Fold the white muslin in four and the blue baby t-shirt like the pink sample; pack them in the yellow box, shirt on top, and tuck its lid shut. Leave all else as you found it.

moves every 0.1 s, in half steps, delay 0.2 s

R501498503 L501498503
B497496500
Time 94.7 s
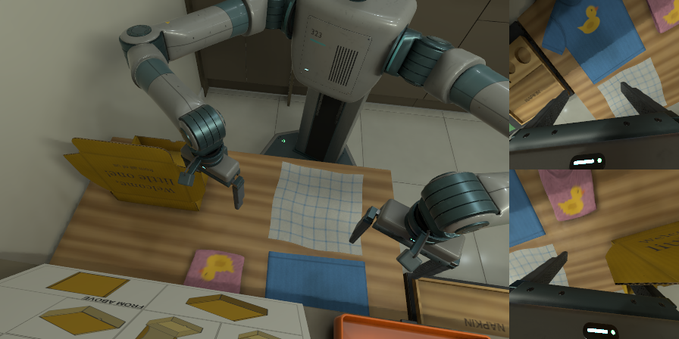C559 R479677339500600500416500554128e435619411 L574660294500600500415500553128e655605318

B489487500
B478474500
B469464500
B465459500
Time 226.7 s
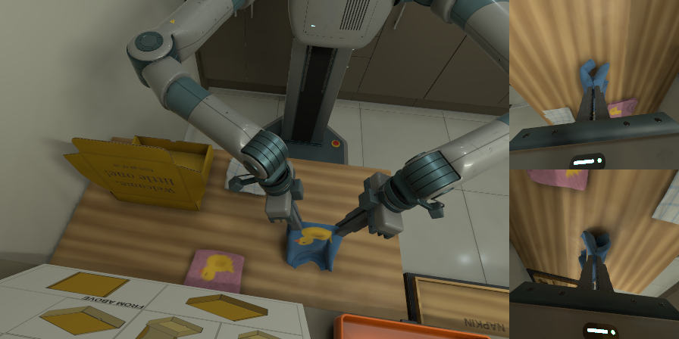C559 R531677318534593483512513598007e448608389 L557677315463593494487488402005e655600361

R505518540486500501500 L505518540486500501500
R504520541486500501500 L505520540485500503500
R507520541487498502500 L504518541486500504500e525504509
R505518540487500502500e480510514 L506520542486500504500e521502507
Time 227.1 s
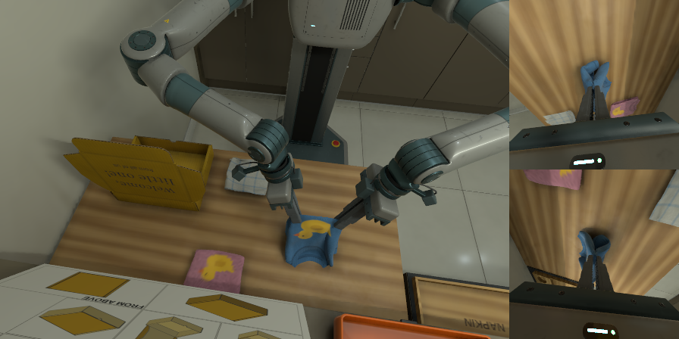C559 R532680324533591476512521597007e443610392 L558680321462592486487480403005e660600363

R507518541487500502500e480510514 L506518542487502502500e518504505
R506518542486500501500e482512515 L506518542486500501500
R505520544486500501500e481518517 L506520542486500501500
R506522542486500501500 L506522542486500501500
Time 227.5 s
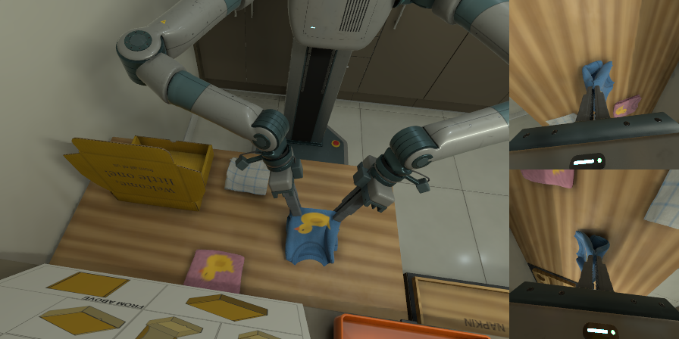C559 R533684330532590469512529595007e439611395 L559684327461590479488472405005e664600364

R507524541487500502500 L506524542487500502500
R505524540487500502500 L505524540487500502500
R505526540487500502500 L505526540487500502500
R504526541488500500500 L505528540487500502500
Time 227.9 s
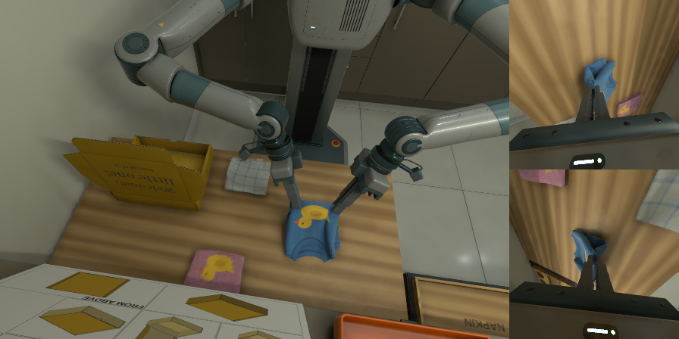C559 R534687336531588463512535593007e437614397 L559687333460588473488466407005e666603365

R506530542488500500500 L504528541487500502500
R504530541487500502500 L504530541487500502500
R504530541487500502500 L505528540487500502500
R505526540487500502500 L505526540487500502500
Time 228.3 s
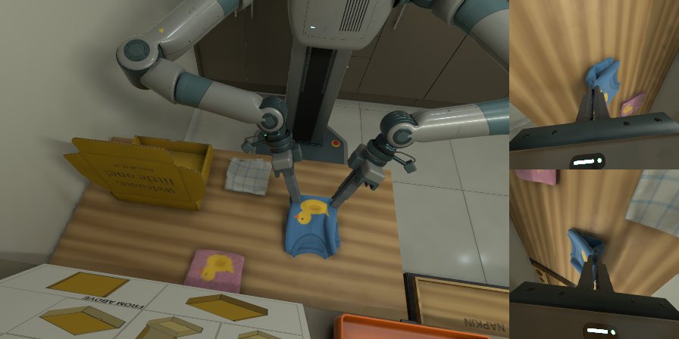C559 R535693343530585456511542590007e435621400 L560693340459585466488459410005e669611367

R505524540487500502500 L505524540487500502500
R506522538487500502500e498534512 L505522540487500502500e502538508
R506520538 L505520540490500501500e501534507
R505518540 L505518540493500501500
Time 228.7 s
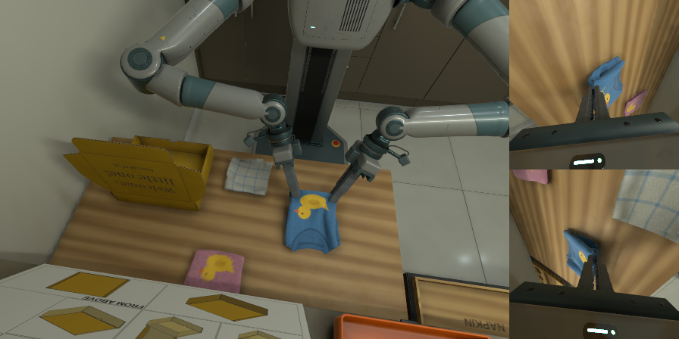C559 R535697350529582450511549587007e434628403 L561697346458582461489452413005e671619369

R505516540497500501500 L505518540496500500500
R505516540497500501500 L506516538
R505516540 L505514540496500500500
R506514538497500501500 L506514538
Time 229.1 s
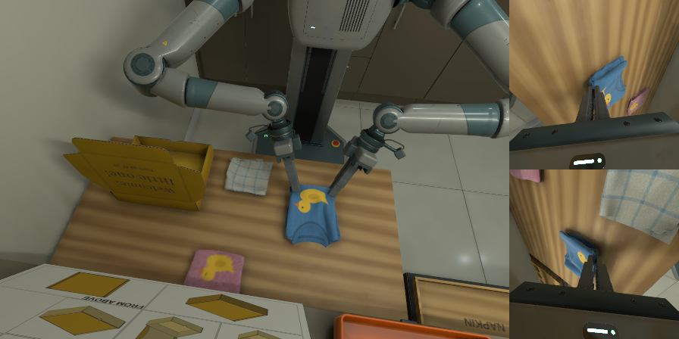C559 R536700356529581448510551585007e434632405 L562700352458581458489450414005e671623370

R504512537497500501500 L504512537
R505510532 L505510532497500501500
R503508527497500501500 L503510527
R502506522 L503506523497500501500
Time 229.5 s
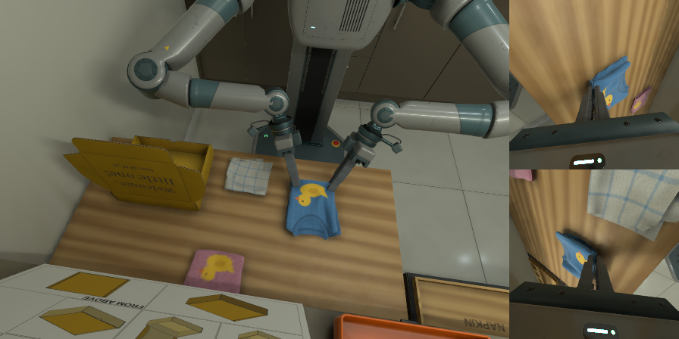C559 R537703362529580447510552585007e434636406 L563703358458580457489448415005e671628371

R503504515
R501502510498500499500 Le497498498
L501500503
hold
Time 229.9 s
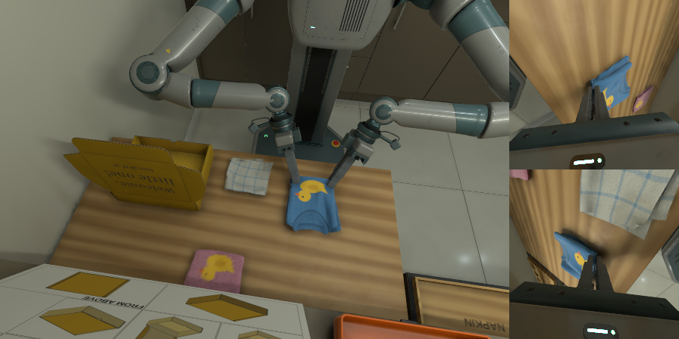C559 R537704364529579446510553584007e435639407 L563704361458579456489448415005e671630372

hold
hold
R501496503500500500505 L501496503500500500510
R501496503500500500511 L501496503500500500513
R501494503 L500494504
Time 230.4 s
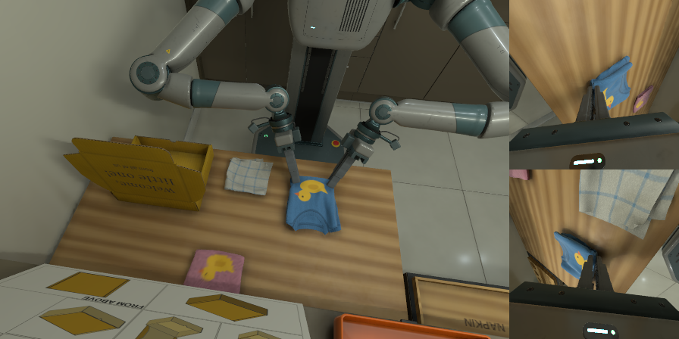C559 R537704364529579446510553584007e434639408 L563704361458579456489448415005e671630371

R500492504 L502494505
R500488509502500501500e497484494 L506488510
R497482517503500499504 L510480515503500499504
R493472524504500500500 L514470520505500498500
